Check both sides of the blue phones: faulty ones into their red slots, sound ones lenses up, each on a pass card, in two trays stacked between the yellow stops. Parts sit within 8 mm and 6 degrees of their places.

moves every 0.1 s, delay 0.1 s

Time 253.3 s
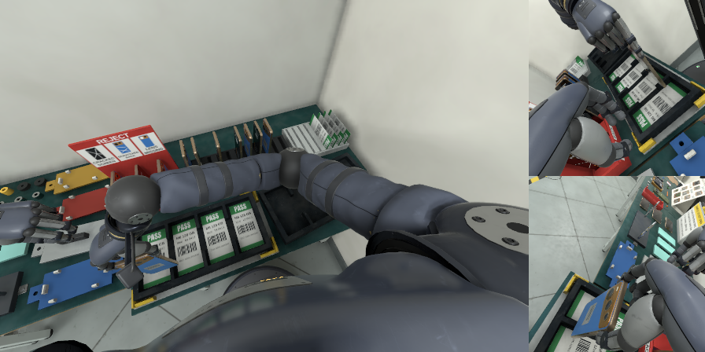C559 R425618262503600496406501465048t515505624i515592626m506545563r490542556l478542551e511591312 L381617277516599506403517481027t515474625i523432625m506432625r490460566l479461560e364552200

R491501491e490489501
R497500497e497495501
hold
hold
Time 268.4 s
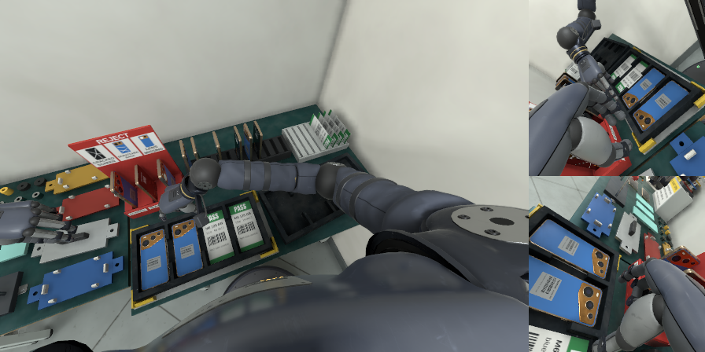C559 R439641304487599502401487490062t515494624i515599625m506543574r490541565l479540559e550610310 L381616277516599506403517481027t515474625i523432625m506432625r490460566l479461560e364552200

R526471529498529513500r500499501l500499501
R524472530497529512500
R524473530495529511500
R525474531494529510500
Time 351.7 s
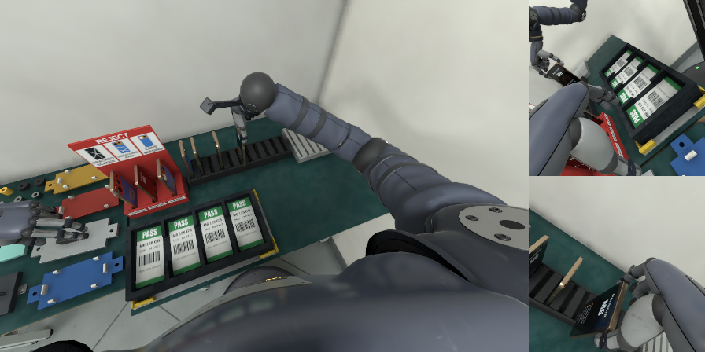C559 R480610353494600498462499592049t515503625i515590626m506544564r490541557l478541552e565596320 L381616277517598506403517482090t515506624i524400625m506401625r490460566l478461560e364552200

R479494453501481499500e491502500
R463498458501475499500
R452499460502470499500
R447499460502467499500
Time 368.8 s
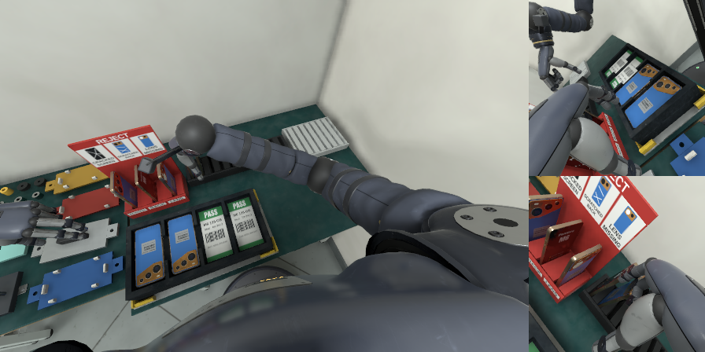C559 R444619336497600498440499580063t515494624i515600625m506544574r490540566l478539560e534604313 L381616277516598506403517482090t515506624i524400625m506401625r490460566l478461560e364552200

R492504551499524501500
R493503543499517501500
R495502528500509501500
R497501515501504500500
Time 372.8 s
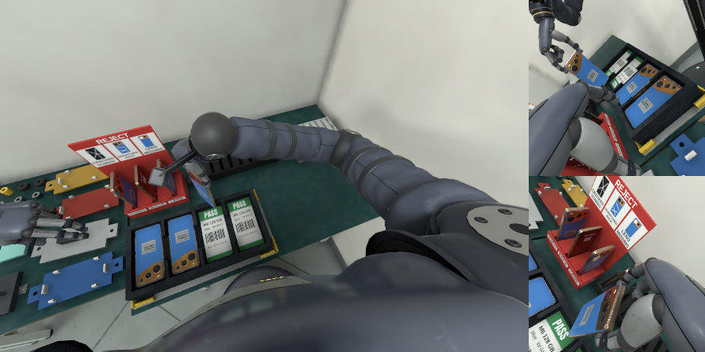C559 R456608311497600495416500555049t515503625i515590625m506545563r490543556l478541551e549593324 L381616277517598506403517482090t515506624i524400625m506401625r490460566l478461560e364552200

R511500462500469500500
R510500464499470500500
R509500465499471500500
R510501464500471500500
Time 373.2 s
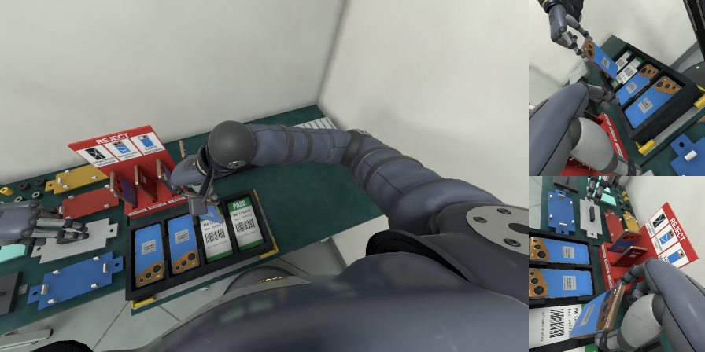C559 R460609296499600495401500513049t515503625i515590625m506545563r490543556l478541551e553593324 L381616277517598506403517482090t515506624i524400625m506401625r490460566l478461560e364552200

R511502463500471500500
R510503465499475500500
R508503469499480500500
R506503479500487500500
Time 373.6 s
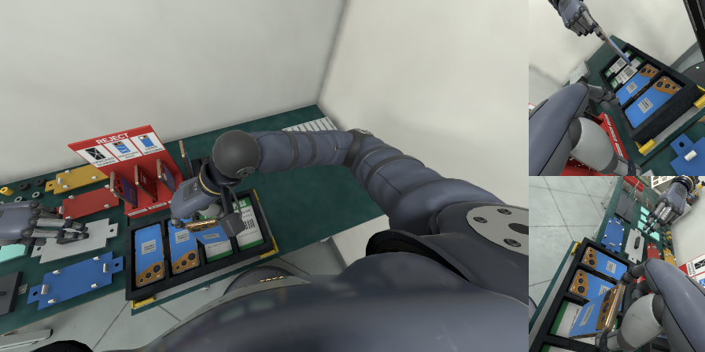C559 R465609280501600495403499474049t515503625i515590625m506545563r490543556l478541551e553593324 L381616277516598506403517482090t515506624i524400625m506401625r490460566l478461560e364552200

R504503488500494499500
R502501495
hold
hold
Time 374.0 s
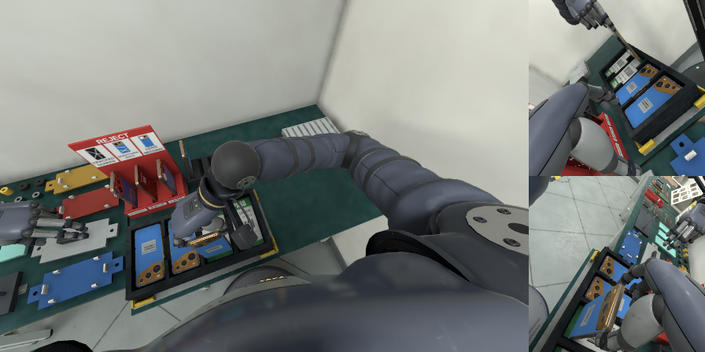C559 R466610276502600495406500466049t515503625i515590625m506545563r490543556l478541551e552593323 L381616277517598506403517482090t515506624i524400625m506401625r490460566l478461560e364552200

R500505499498499501500
R500511497497499502500
R501515497498499502500
R501516498
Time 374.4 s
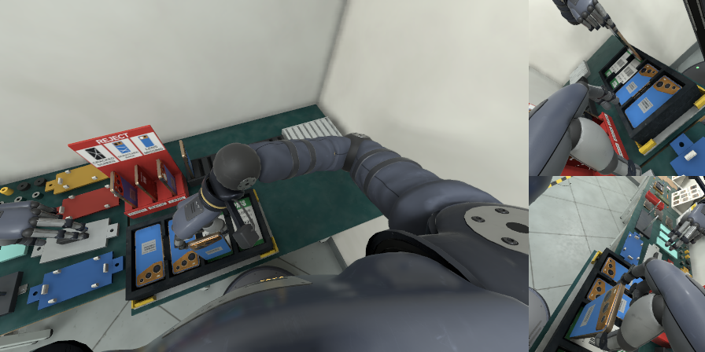C559 R466613275500600492406498465049t515503625i515590625m506545563r490543556l478541551e555596321 L381616277517598506403517482090t515506624i524400625m506401625r490460566l478461560e364552200

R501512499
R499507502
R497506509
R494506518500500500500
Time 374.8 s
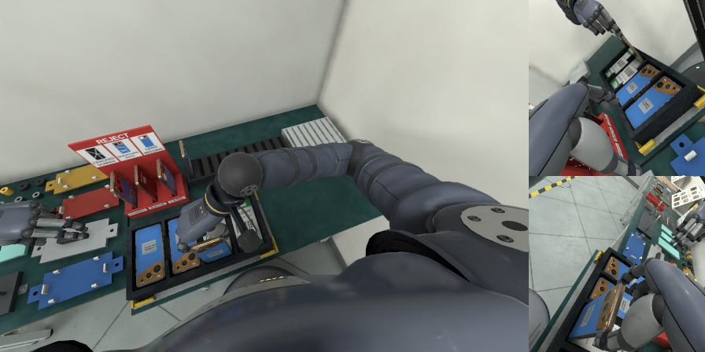C559 R466617275500600492407497464049t515503625i515590625m506545563r490543556l478541551e556597321 L381616277516598506403517482090t515506624i524400625m506401625r490460566l478461560e364552200

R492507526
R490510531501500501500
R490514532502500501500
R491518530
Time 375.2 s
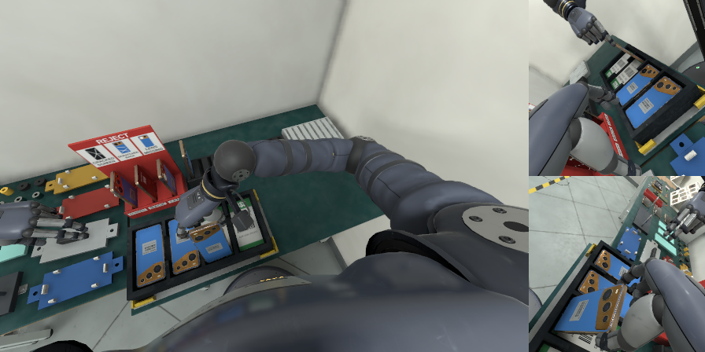C559 R462620286499600493407497464049t514503625i515590625m506545563r490543556l478541551e557596322 L381616277516598506403517482090t515506624i524400625m506401625r490460566l478461560e364552200

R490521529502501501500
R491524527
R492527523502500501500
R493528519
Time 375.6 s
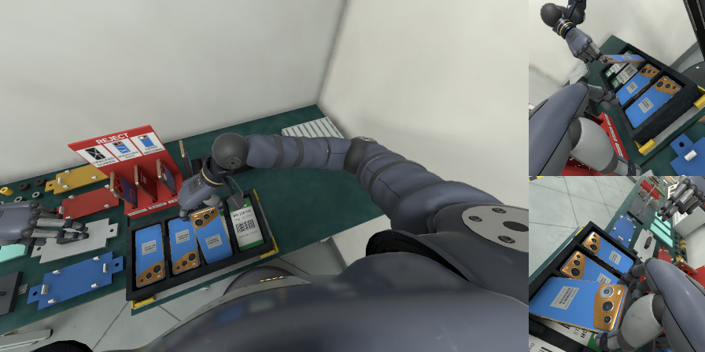C559 R458629298499600495406497465049t515503625i515590625m506545563r490543556l478541551e557597321 L381616277516598506403517482090t515506624i524400625m506401625r490460566l478461560e364552200

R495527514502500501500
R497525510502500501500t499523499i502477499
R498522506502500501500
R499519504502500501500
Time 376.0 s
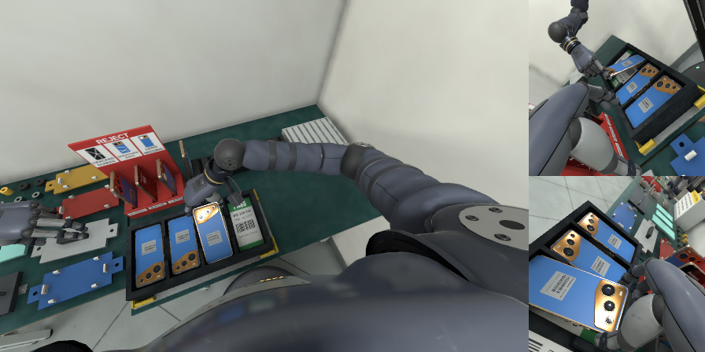C559 R456641304498600497407497464049t515503625i515590625m506545563r490543556l478541551e557600318 L381616277516598506403517482090t515506624i524400625m506401625r490460566l478461560e364552200

R500515502
R500512501t500517500i502482500
R500506500t500506500i501494500
Rt500499500i500501500
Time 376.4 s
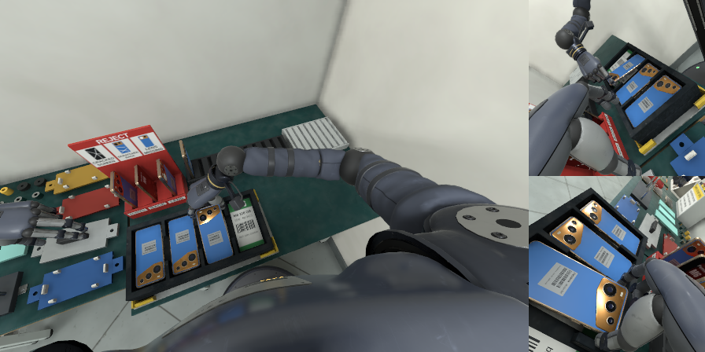C559 R455647305498600498407497464050t515503625i515590626m506545563r490543556l478541551e557602317 L381616277516598506403517482090t515506624i524400625m506401625r490460566l478461560e364552200

Rt500498500i500502500
Rt500497500i500503500
Rt500496500i500504500
Rt500497500m500500501r500499501l500500501
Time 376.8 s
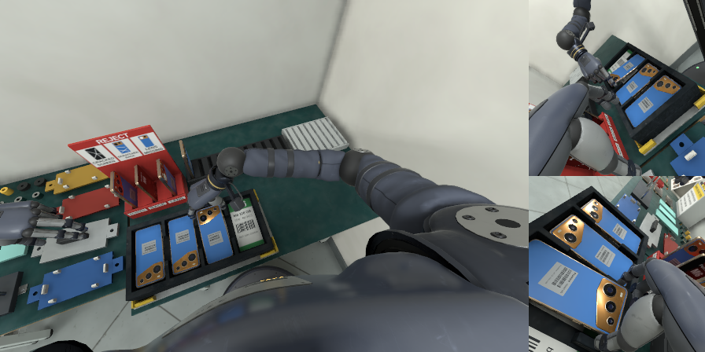C559 R455647305497600499407497464054t515500624i515593625m506545563r490543556l478541551e557602317 L381616277516598506403517482090t515506624i524400625m506401625r490460566l478461560e364552200

Rm500499505r500498504
Rt500499500i500501500m500498507r500499503l501498505
Rm500498508r500499506l500499503
R500496500m500500506l501497504
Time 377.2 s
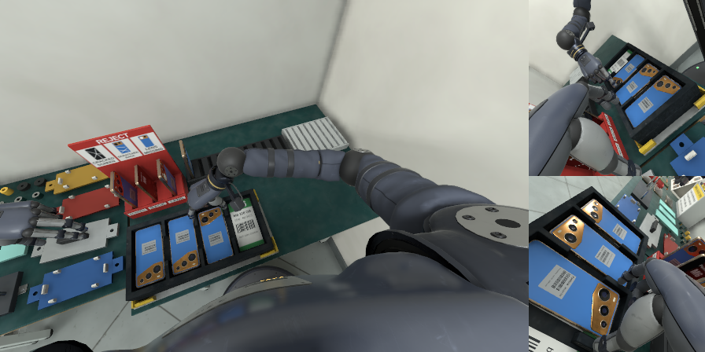C559 R455647305497600499407497464058t515497624i515596625m506544568r490542559l478540554e557602317 L381616277517598506403517482090t515506624i524400625m506401625r490460566l478461560e364552200

R500492500500501500500m500500504r500500502l501498503
R500486502501503501500m500501503r500500502l501499503
R499481504502507501500t500497500i500503500m500500502r500500502
R496477508502514502500
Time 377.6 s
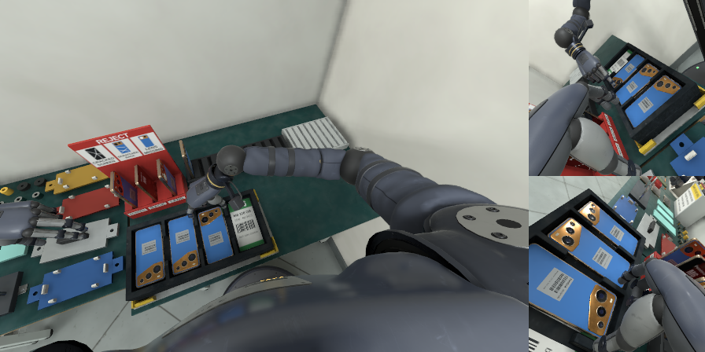C559 R455643305497600499406497466058t515497624i515597625m506543573r490541563l479538557e557601318 L381616277517598506403517482090t515506624i524400625m506401625r490460566l478461560e364552200

R494477511503521503500t500498500r500500502l500500501
R494479513504525504500l500500501
R493481513504526504500r500499501
R492482515503528504500r500499501
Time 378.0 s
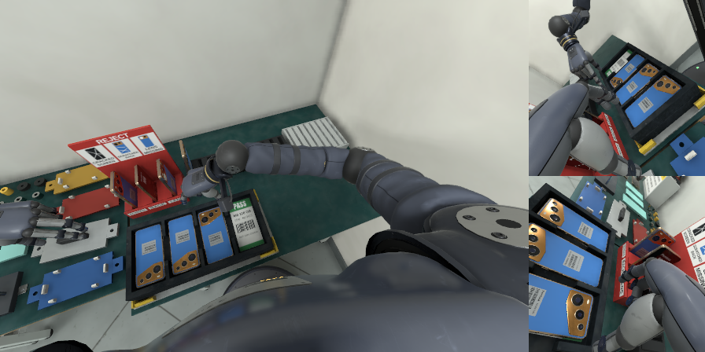C559 R453633310493600506400493498063t515494624i515600625m506543574r490541565l479539559e557602317 L381616277517598506403517482090t515506624i524400625m506401625r490460566l478461560e364552200

R492481516503530505500
R492480516502531506500
R492481516501531506500
R491483517500530505500e475507493
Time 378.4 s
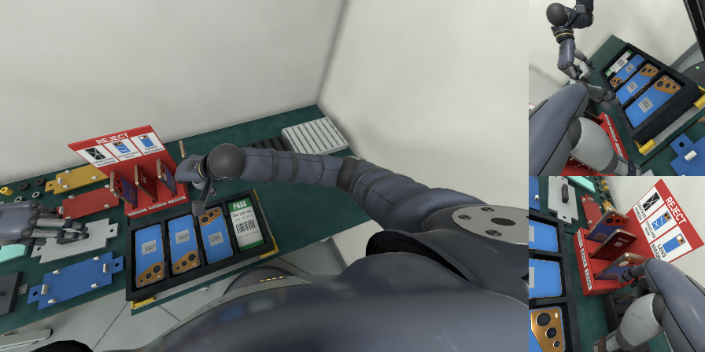C559 R449625318489599513410485540063t515494624i515600625m506543574r490540566l479539559e550607312 L381616277516598506403517482090t515506624i524400625m506401625r490460566l478461560e364552200

R491486517499529505500
R490489520498529505500
R489494522496530504500
R487498525495527503500
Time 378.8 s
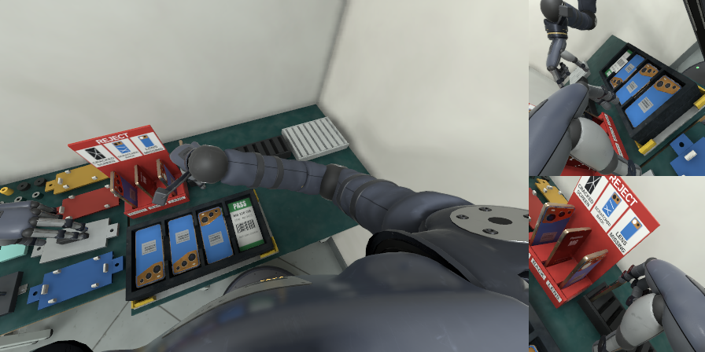C559 R445619326488598515437481575063t515494624i515600625m506543574r490540566l479539559e538609309 L381616277516598506403517482090t515506624i524400625m506401625r490460566l478461560e364552200

R486501528494523501500
R483502535492516499500e472481509
R480502541490510498500e477466523
R480502541491505498500e483460527
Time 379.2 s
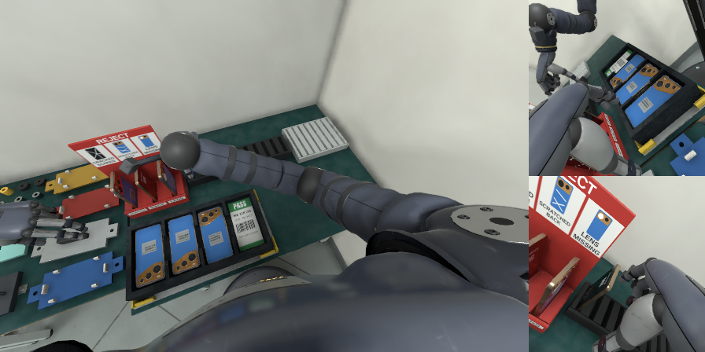C559 R438620339491599507462490592063t515494624i515600625m506543574r490540566l479539559e526602312 L381616277516598506403517482090t515506624i524400625m506401625r490460566l478461560e364552200

R483502535493501498500e487464522
R489501524e492474515
R494500513499500500500e496484509
R497499506500500500500
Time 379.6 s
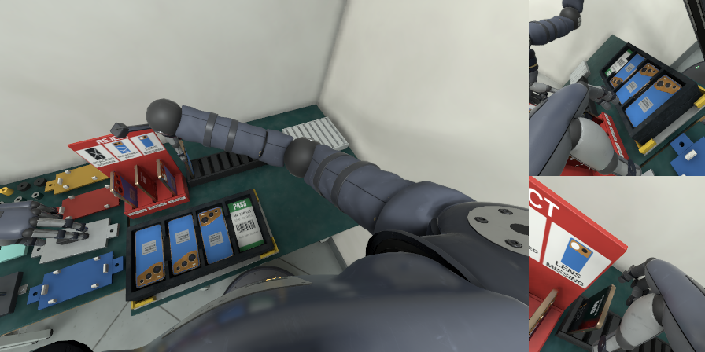C559 R432621351494600498465499594063t515494624i515600625m506543574r490540566l479539559e522590318 L381617277516598506403517482090t515506624i524400625m506401625r490460566l478461560e364552200

hold
R500500500
hold
R501501499
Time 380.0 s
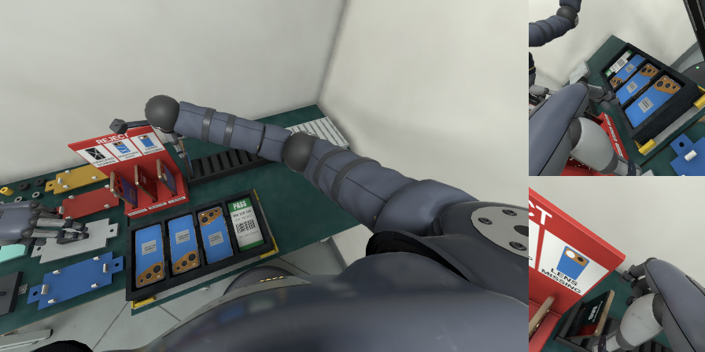C559 R431620352494600498465500594063t515494624i515600625m506543574r490540566l479539559e521590319 L381616277517598506403517482090t515506624i524400625m506401625r490460566l478461560e364552200

R501504499
R500509500e503499502
R500516500499500500500e504497504
R500520500t500504500i500495500e505496504
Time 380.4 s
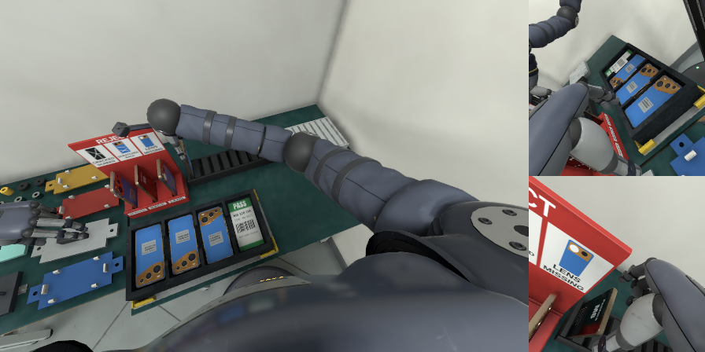C559 R431624352494600498465500594063t515494624i515600625m506543574r490540566l479539559e522589320 L381616277517598506403517482090t515506624i524400625m506401625r490460566l478461560e364552200

R500519500t500505500e504498502
R500513500t500505500i500495500e502498502
R500507499t500504500i500495500
Rt500505500i500495500
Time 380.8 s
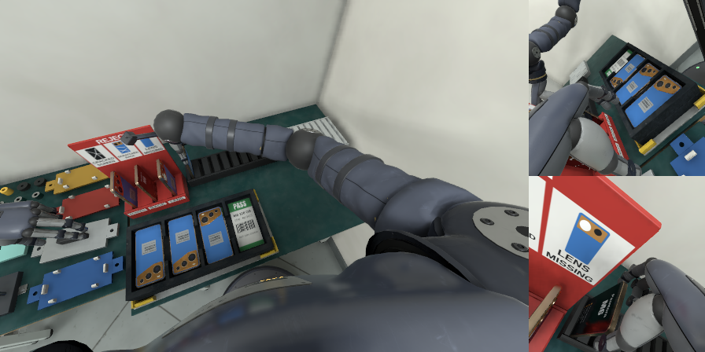C559 R431630352494600498465500594054t515500624i515593625m506543574r490540566l479539559e523588320 L381616277517598506403517482090t515506624i524400625m506401625r490460566l478461560e364552200

R500500500i500495500
Rt500501500i500499500
Rt500508501i500491501m500500499r500500499
Rt501517500i501483500m500500497r500500497l501501498
Rt501524499i501477499
Rm500500497r500500497l501501497
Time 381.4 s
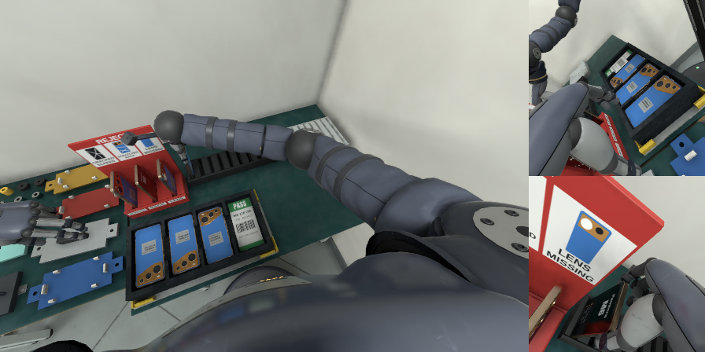C559 R431630352494600498465500594049t515503625i515590626m506544572r490540563l479539557e523588320 L381616277517598506403517482090t515506624i524400625m506401625r490460566l478461560e364552200

Rt501524499i502477499m500500497r500500497
R500496500i502477499m500500497r500500497l500500498
R501492500t501523499m500500497r500500497l500500498
R501482500m500500497r500500497l500500498
R502475500
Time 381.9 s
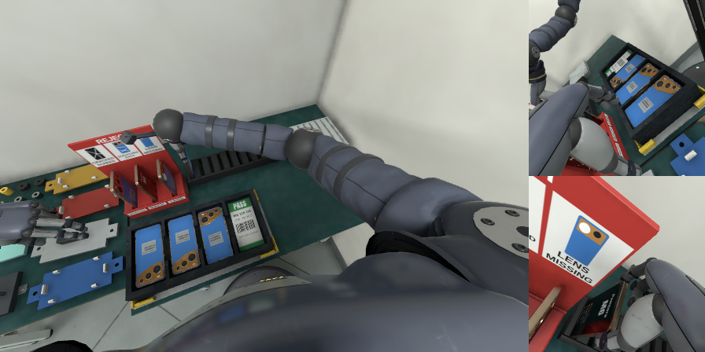C559 R431628352494600498465500594049t515503625i515589626m506544568r490540560l479540555e523587321 L381616277517598506403517482090t515506624i524400625m506401625r490460566l478461560e364552200

R504470496m500500497r500501497l500501498
R507469489
R511472474m500500497l500501498e509494506
R516477462500499500500e512499505
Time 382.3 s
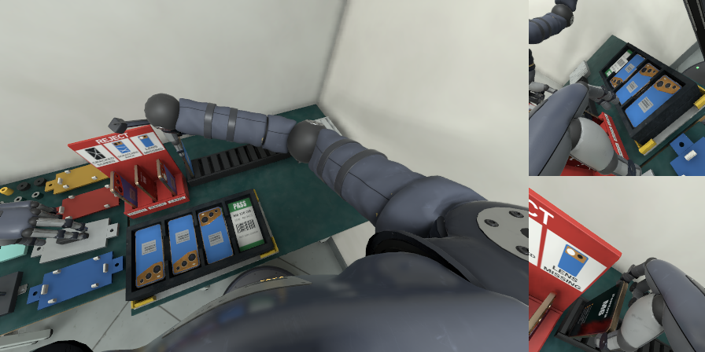C559 R433616349494600498465500594049t515503624i515589626m506544565r490541557l479541552e525584323 L381616277517598506403517482090t515506624i524400625m506401625r490460566l478461560e364552200

R520483456500495500500m500501498r499501499l500501499e515504503
R523488458500490499500e519506503
R524493467501483499500e527504505
R525498478501476499500r500502499
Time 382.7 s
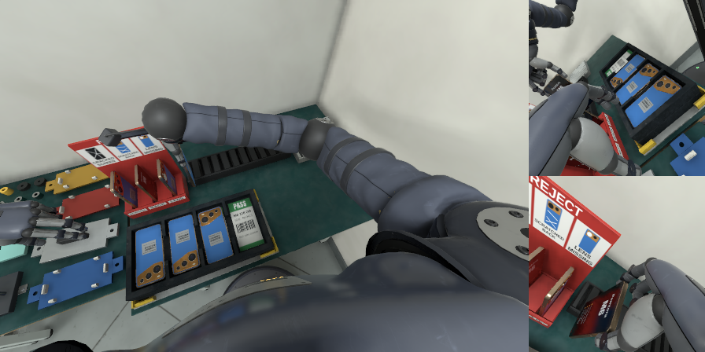C559 R442609332494600498455499589049t515503624i515589626m506545563r490542556l478542551e534586325 L381616277517598506403517482090t515506624i524400625m506401625r490460566l478461560e364552200

R524500486501473499500
R523500489502472499500
R523499490502470498500
R524499489502469498500
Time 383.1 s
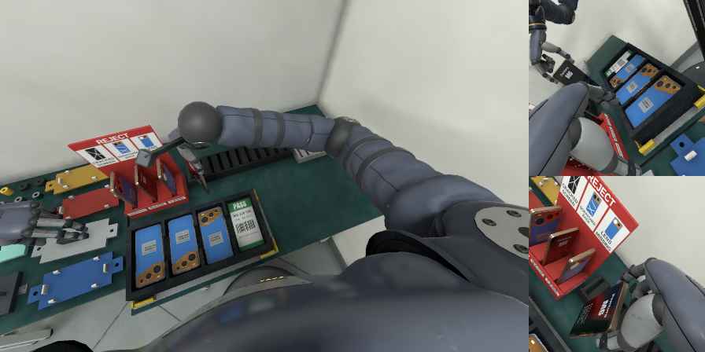C559 R452609325496600500424497565049t515503624i515589626m506545563r490543556l478542551e550586327 L381616277517598506403517482090t515506624i524400625m506401625r490460566l478461560e364552200

R525499489502469499500
R525500490501470499500
R525500490501470499500
R525500490502469499500
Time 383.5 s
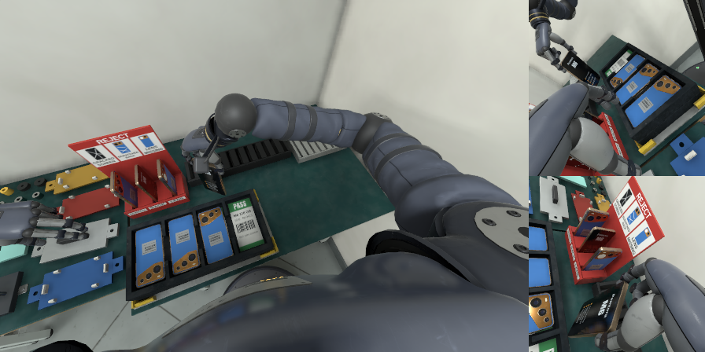C559 R462609321498600501403498525049t515503624i515589626m506545563r490543556l478542551e565583328 L381616277517598506403517482090t515506624i524400625m506401625r490460566l478461560e364552200

R524501490502470499500
R522502490502472499500
R521504491501476499500
R520504492501480499500
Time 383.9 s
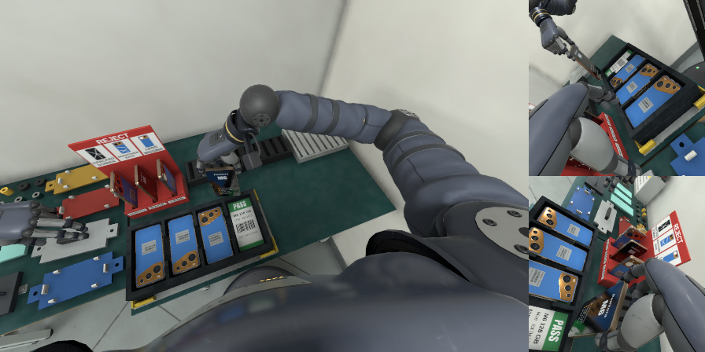C559 R472609317498600504402499482049t515503624i515589626m506545563r490543556l478542551e574581326 L381616277517598506403517482090t515506624i524400625m506401625r490460566l478461560e364552200

R515503494501486499500
R509502496500493499500
R504501498500498500500e504497500
hold
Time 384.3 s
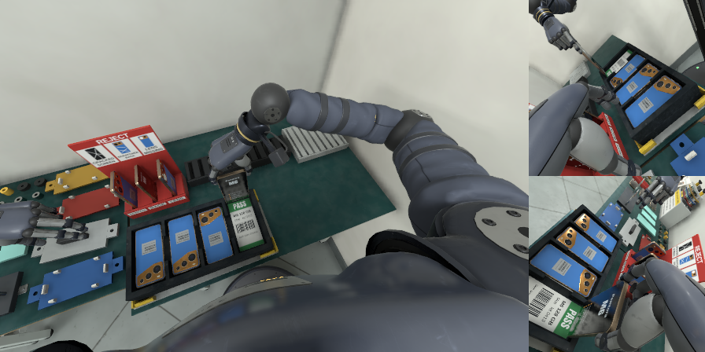C559 R478611315498600505406500466049t515503624i515589626m506545563r490543556l478542551e578580326 L381616277516598506403517482090t515506624i524400625m506401625r490460566l478461560e364552200

R500500500500500500500
hold
hold
R499505501
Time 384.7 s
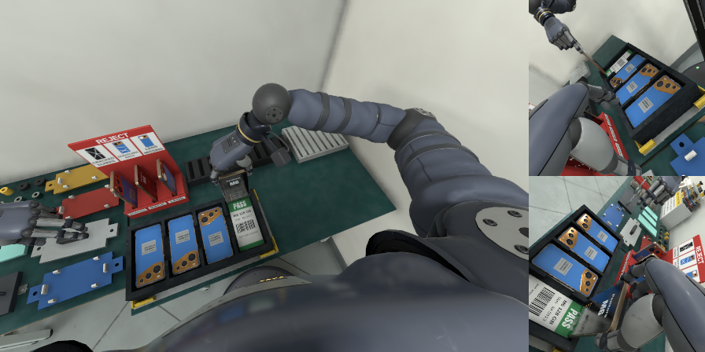C559 R478610315498600505406500466049t515503624i515589626m506545563r490543556l478542551e578579326 L381616277516598506403517482090t515506624i524400625m506401625r490460566l478461560e364552200

R498511502
R498517503
R499518503
R500513500
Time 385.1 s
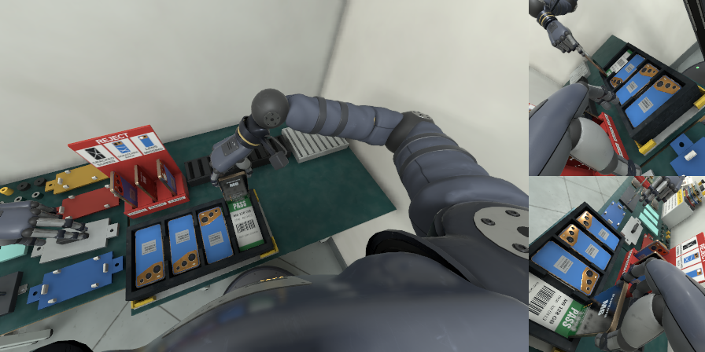C559 R477616316498600505406500466049t515503624i515589626m506545563r490543556l478542551e578582325 L381616277516598506403517482090t515506624i524400625m506401625r490460566l478461560e364552200

R502506496
R505503486
R509504475
R512508467t503523499
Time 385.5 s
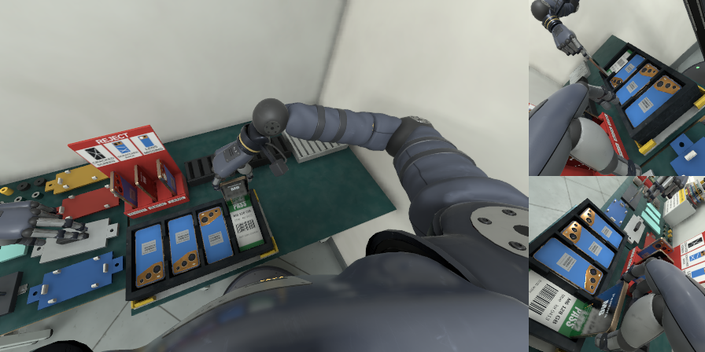C559 R479618312498600505406500466049t515503624i515589626m506545563r490543556l478542551e580584323 L381616277516598506403517482090t515506624i524400625m506401625r490460566l478461560e364552200

R513513464
R513518465
R512522468
R510526473
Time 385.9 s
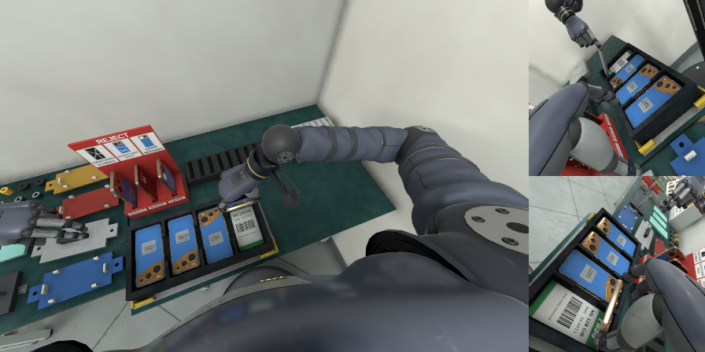C559 R484624297498600505406500466049t516503625i515590626m506545563r490543556l478542551e585589318 L381616277517598506403517482090t515506624i524400625m506401625r490460566l478461560e364552200

R509529476
R507530481t500523499
R505529486
R503527492
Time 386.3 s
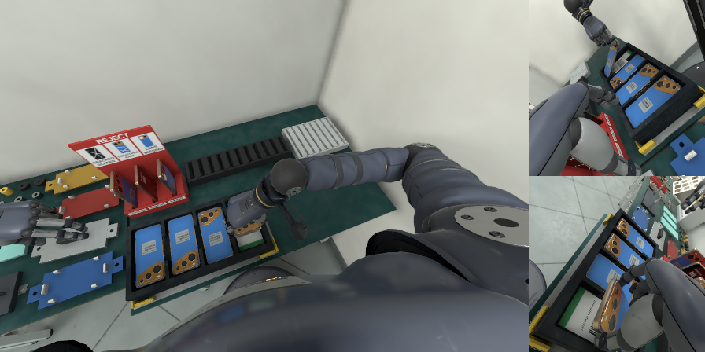C559 R487636288498600505406500466049t516503625i515589626m506545563r490543556l478542551e588595312 L381616277517598506403517482090t515506624i524400625m506401625r490460566l478461560e364552200

R502523495
R501518497
R501513498t502518500i501483500
R500507499t500506500i500494500
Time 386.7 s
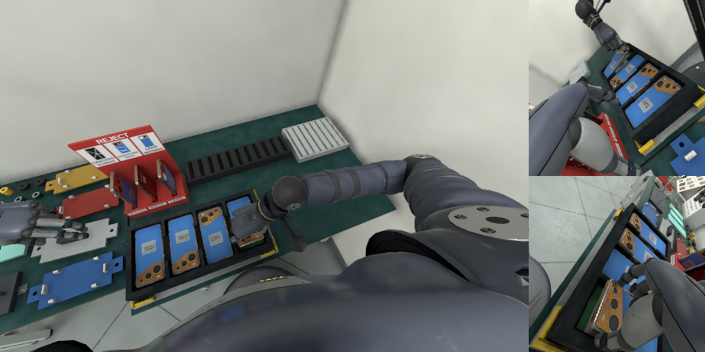C559 R488645286498600505406500466049t515503624i515590626m506545563r490543556l478542551e589598309 L381616277516598506403517482090t515506624i524400625m506401625r490460566l478461560e364552200

R500502500t500499500i500501500
Rt500498500i500502500
Rt500497500i500503500
Rt500496500i500504500
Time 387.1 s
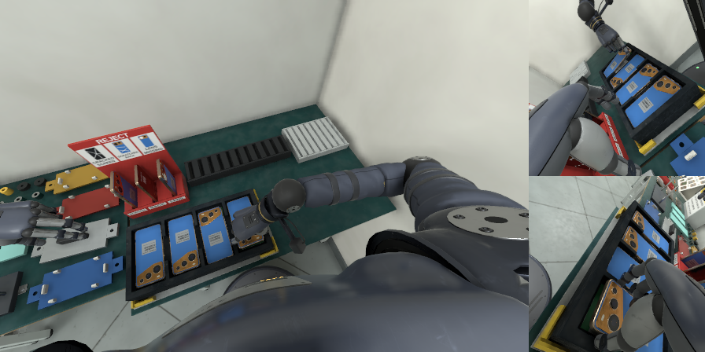C559 R488647285498600505406500466053t515500624i515592625m506545563r490543556l478542551e589598308 L381616277516598506403517482090t515506624i524400625m506401625r490460566l478461560e364552200

R500499500i500504500m500499505r500498504l501498502
Rm500498507l501497503
Rm500499509r500498507l501498504
R500499500m500500506r500500504
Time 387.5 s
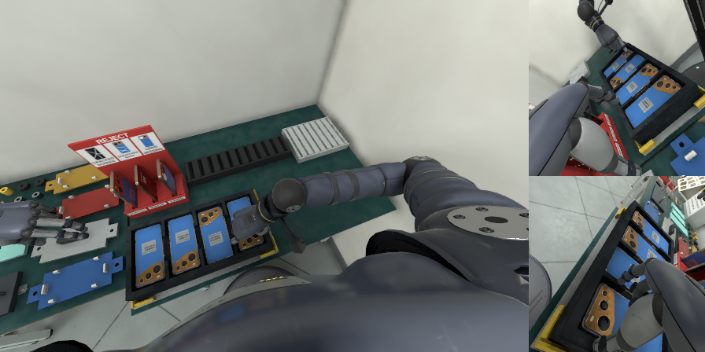C559 R488646286498600505406500466058t515497624i515597625m506543568r490541559l479539553e589598309 L381616277516598506403517482090t515506624i524400625m506401625r490460566l478461560e364552200

R500496500m500501504r500500503l500501504
R499492501m500501502r500500502
R496485503501501500500m500500502r500500502l500500503
R490477507501503500500t500496500i500504500r500500502
